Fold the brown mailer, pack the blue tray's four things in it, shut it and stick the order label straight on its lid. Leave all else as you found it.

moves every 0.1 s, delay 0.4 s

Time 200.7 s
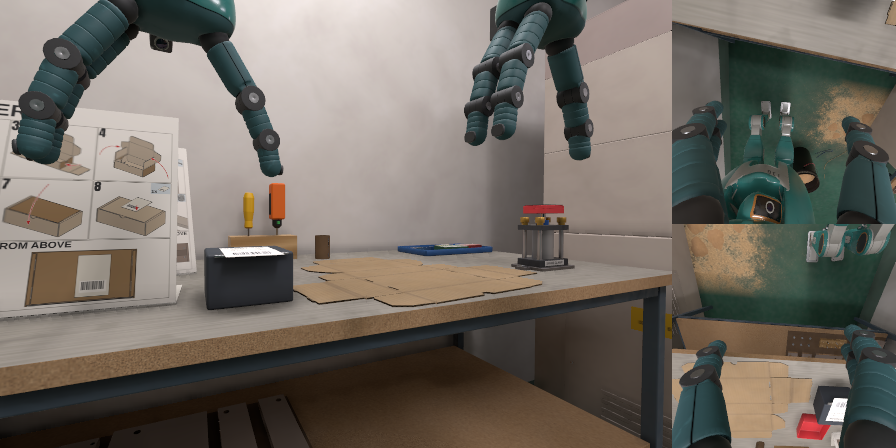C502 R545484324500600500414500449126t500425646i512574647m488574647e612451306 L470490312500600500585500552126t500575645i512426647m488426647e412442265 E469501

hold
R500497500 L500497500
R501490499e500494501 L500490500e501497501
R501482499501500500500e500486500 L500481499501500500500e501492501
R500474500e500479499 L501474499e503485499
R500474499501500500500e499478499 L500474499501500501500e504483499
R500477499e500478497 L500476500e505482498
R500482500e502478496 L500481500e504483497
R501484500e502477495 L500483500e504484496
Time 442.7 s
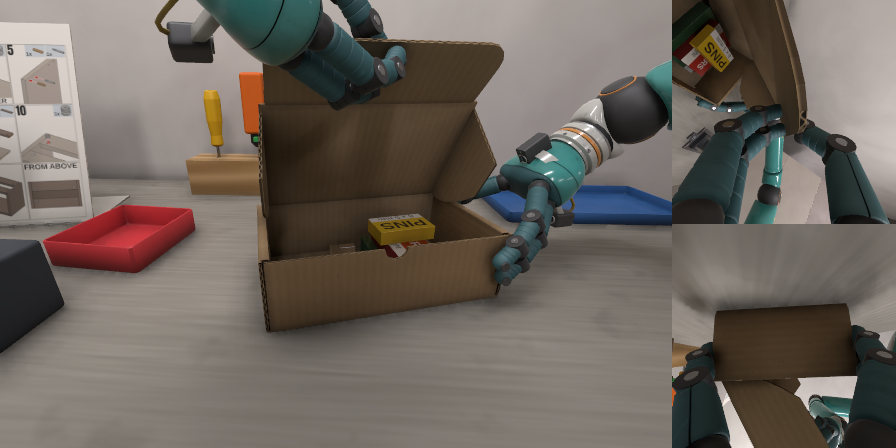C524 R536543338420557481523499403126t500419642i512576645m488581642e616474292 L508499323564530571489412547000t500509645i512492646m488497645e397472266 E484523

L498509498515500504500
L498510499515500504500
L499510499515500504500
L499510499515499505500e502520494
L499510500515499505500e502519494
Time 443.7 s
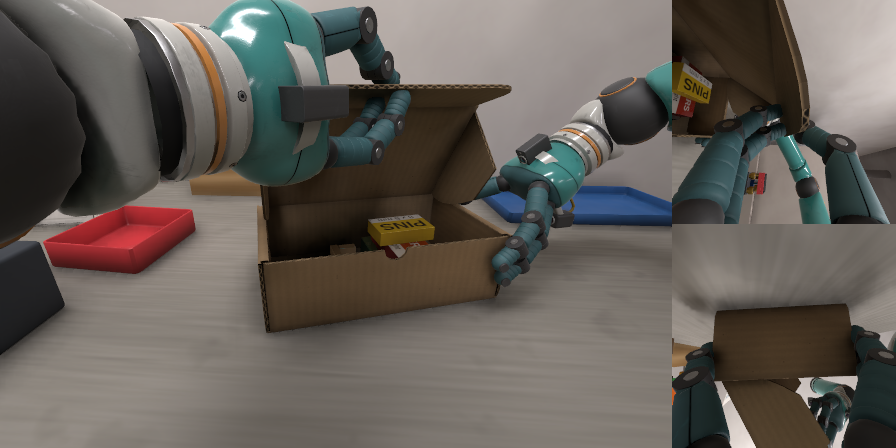C524 R536544338420557481523499403126t500419642i512575645m488580642e616474292 L509506319562499578500400498000t500509645i512492646m488497645e399495261 E484523

L498511502515500504500
L498510502514499504500
L498510503514499504500
L498510504515499505500
L498510504515499505500
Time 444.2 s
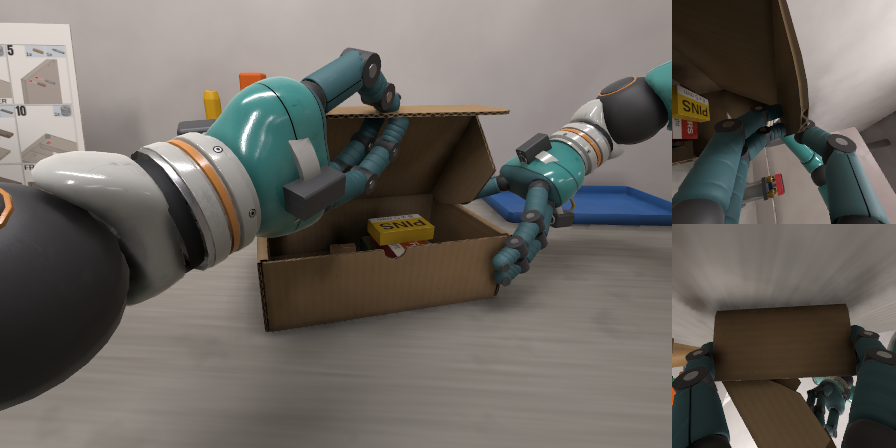C524 R536544338420557481523499403126t500419642i512576645m488581642e616474292 L509510318563480575506405470000t500509645i512492646m488496645e400507256 E484523

L498510504514499504500e506503501
L498510504514499504500e506501503
L498509504515500505500
L498509504514500504500
L498506503
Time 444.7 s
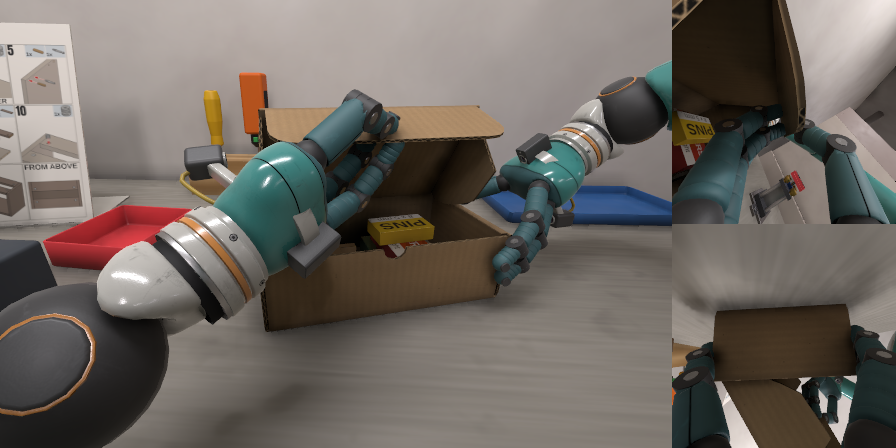C524 R536544338420557481523499403126t500419642i512576645m488581642e616474292 L509514319564467569512415448000t500509645i512493646m488496645e402512254 E484523

L499503502503499502500
L498502502501499501500
L498502502
L499501502499499500500t500481490i500517492m500507497
Ri500489504m500497501 L499499500492499498500t500493497i500506498m500502499
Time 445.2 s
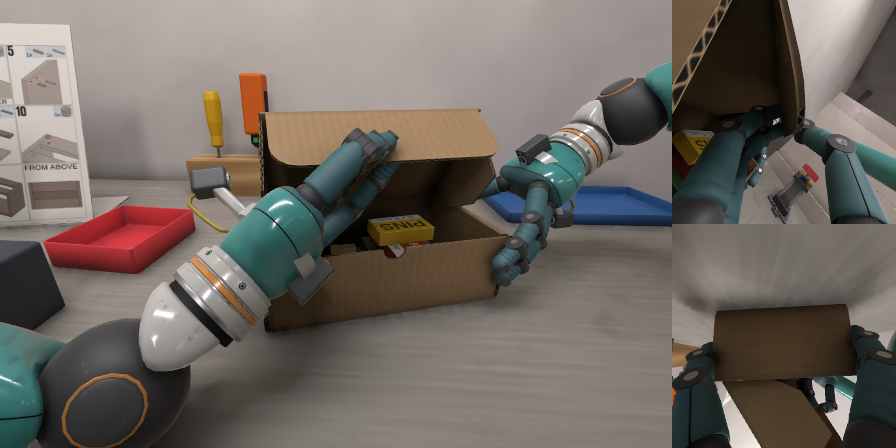C524 R536544338420557481523499403126t500419642i512576645m488581642e616474292 L509517319567457561515428433000t500509645i512493646m488496645e406513256 E484523

L499496498484500496500t500501500i500499500m500499500
L500494496480500495500t500502500i500498500m500498500
L501494496480500496500t500503500i500496500m500497500e492496497
L501497497488500498500t500503499i500495500m500495500e495495500
L501499498494500499500t500511499i500488500m500486501
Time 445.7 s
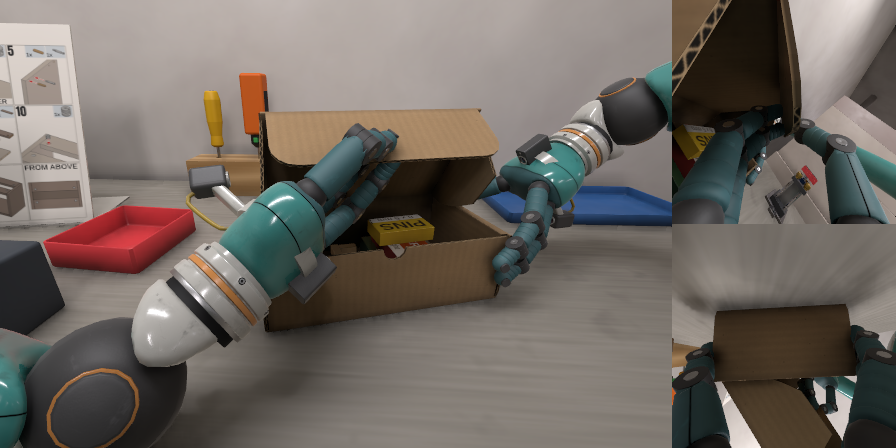C524 R536544338420557481523499403126t500419642i512576645m488581642e616474292 L509516319565461565515422439000t500510645i512493647m488495645e405514255 E484523

L502498493486500496500t500520498i500481500m500479501
L503495487476500493500t500524498i500480500m500478501e495488505
L504493483471500493500t500520497
L504494484469500493500t500507500
Ri500488504m500498501 L504492486468500493500t500497501
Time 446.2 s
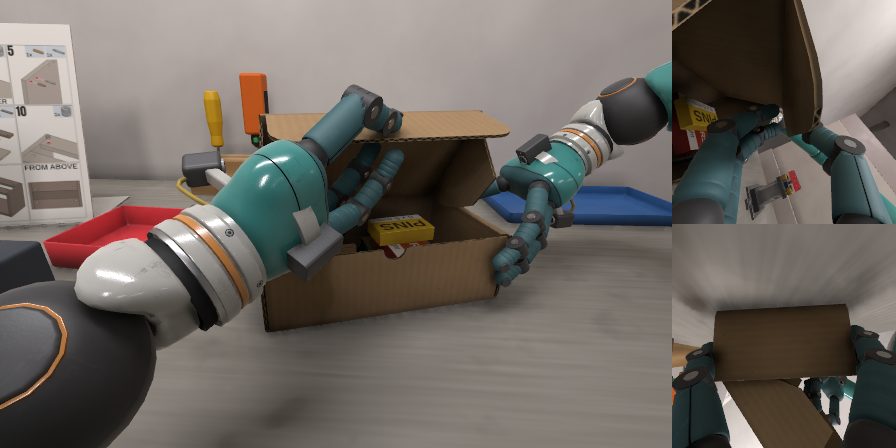C524 R536544337420557481523499403126t500420642i512576645m488581642e616474292 L509514317563479575508406466025t500524646i512481647m488483646e401512253 E484523

L503489489469500493500t500493502
L502483494468500493500m500499500
L501478499468499493500
L500475501468499494500
L500476502468498495500
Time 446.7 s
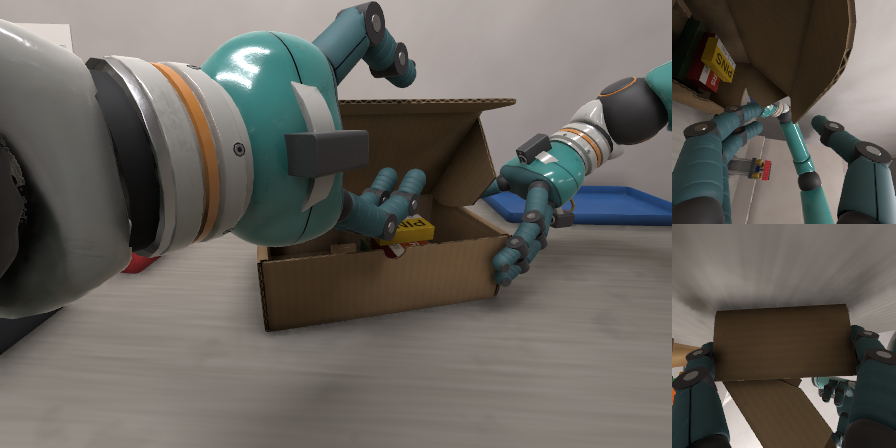C524 R536544338420557481523499403126t500420642i512576645m488581642e616474292 L511511310562510578496401516054t500538645i512467647m488468647e400502258 E484523

L500478505468497497500
L500482508469496501500
L499489513471494508500
L498495518472493514500e529456512
L499498520473493517500
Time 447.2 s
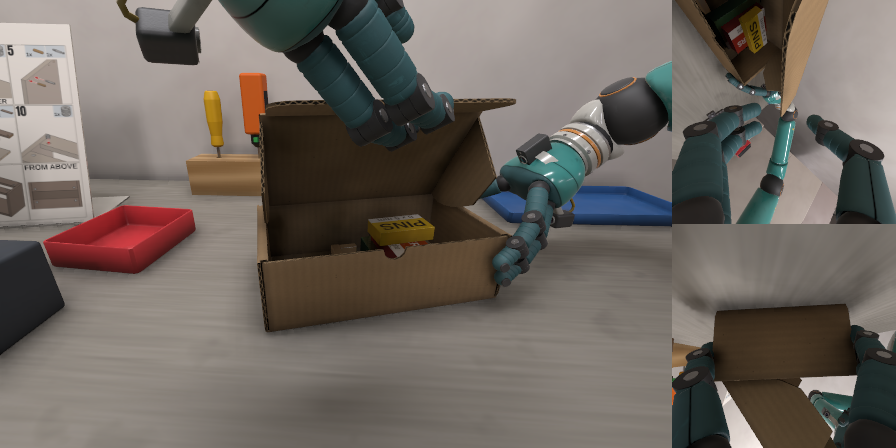C524 R536544338420557481523499403126t500420642i512576645m488581642e616474292 L511499310562549561483432571050t500534646i512467647m488467647e399470267 E484523

L499499520474493517500
L499499520474493517500
Ri500487505m500499501 L498500520475494516500
L499500518478494514500
L499500516481494513500
